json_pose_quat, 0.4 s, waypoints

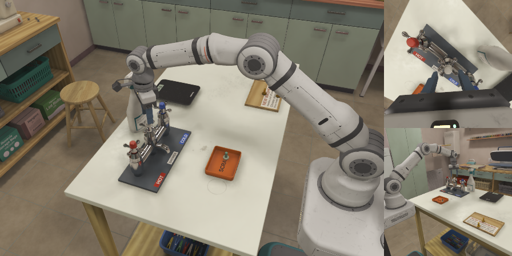R 749 -15 201, 1 0 -100, 71 -71 0, 50. Base. Camera 279 728 900, 28 -70 -66, -93 -36 -1
{"arm": {"position": [0.749, -0.015, 0.201], "rotation": [0.001, 0.924, 0.382, 0.004], "gripper": 0.050}, "base": [0.000, 0.000, 0.000]}

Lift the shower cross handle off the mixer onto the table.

{"arm": {"position": [0.750, -0.015, 0.153], "rotation": [0.001, 0.924, 0.383, 0.004]}}
